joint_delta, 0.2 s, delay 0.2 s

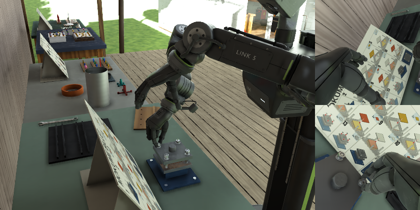R joints 105 3 -112 91 66 -54 77, 519 126 102, 0 0 -100, 91 42 0, 1, tips 8 30 105, 17 49 106, 6 38 64, -8 34 56, -18 34 50. L joints 131 61 -110 99 101 -68 18, 539 272 312, 0 0 -100, -94 34 0, 81, tips 13 10 103, 18 -89 104, 3 -90 105, -11 -90 102, -24 -88 86. Torso joints 687. Base. Camera 641 926 619, -13 -90 -42, -99 15 0

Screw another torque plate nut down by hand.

R500500500500500500500499t507502499i497498499m500500500r500500500l500500499 B500500500
